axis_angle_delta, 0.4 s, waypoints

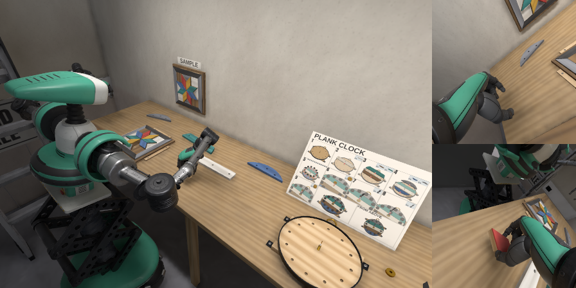R 346 -355 61, 0 -2 -100, -50 87 -2, 20, tips 15 22 124, 15 70 125, 7 43 64, -10 41 57, -21 40 52. L 403 414 186, 0 0 -100, -100 0 0, 28, tips 15 -17 124, 15 -77 126, 6 -43 74, -10 -40 66, -22 -39 59. Base. Camera -184 -951 764, 64 52 -57, 64 -77 2

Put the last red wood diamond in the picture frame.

right position: -0.1 9.1 2.4; rotation: 0.12 0.07 0.99 3.5; gripper: 0.5; thumb: 0.1 1.2 -0.2; index: 0.1 -1.1 -0.2; middle: 0.0 0.1 -0.2; ring: -0.1 0.1 -0.1; little: 0.0 0.0 0.0
left position: 0.0 0.0 0.0; rotation: 0.44 -0.84 -0.32 0.1; gripper: 2.9; thumb: 0.0 -0.1 0.0; middle: 0.0 0.0 0.0; ring: 0.0 0.0 0.0; little: 0.0 0.0 0.0
